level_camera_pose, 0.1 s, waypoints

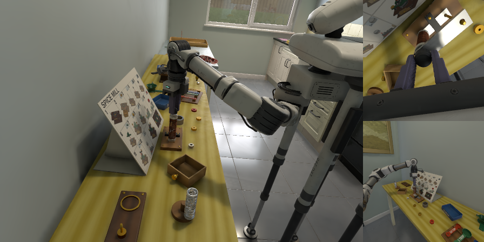R 3 377 789, 0 100 0, 50 0 87, 27. Camera 1402, 4 48 88, 100 -8 0
R501594447500600500550500587027

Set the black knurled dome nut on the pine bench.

R501594447500600500526500597000
